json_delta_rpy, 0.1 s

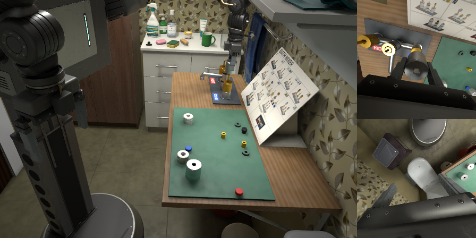R 350 -260 1210, 0 0 -100, 0 100 0, 110. L 467 619 1065, 0 0 -100, 43 -90 0, 50. Base. Camera 740 -531 1561, -34 74 -58, 90 44 4

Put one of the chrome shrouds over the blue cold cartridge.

{"left": {"position": {"x": 0.0, "y": 0.2, "z": -5.4}, "grip": 0.37}}
